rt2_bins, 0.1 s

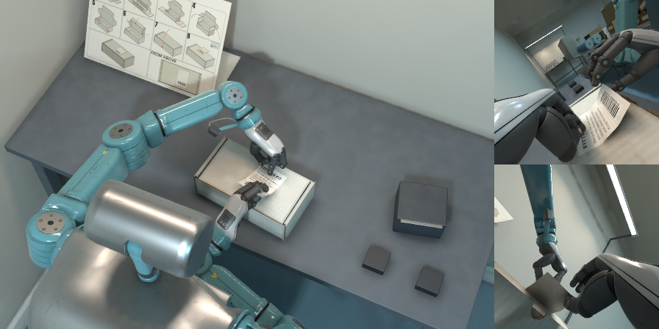R 486 -17 927, 90 -25 -37, 36 -9 93, 20, tips 15 29 124, 21 65 126, 4 64 126. L 573 -2 893, -18 -20 -96, 4 98 -21, 0, tips 21 -44 80, 18 -46 124, 6 -44 74. Base. Camera -263 -436 2454, 45 27 -85, 50 -87 -1

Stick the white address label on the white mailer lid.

0 128 128 128 128 128 128 203 128 128 128 128 128 128 128 128 128 129 136 129 128 128 128 255 128 128 128 128 128 128 128 128 128 128 128 128
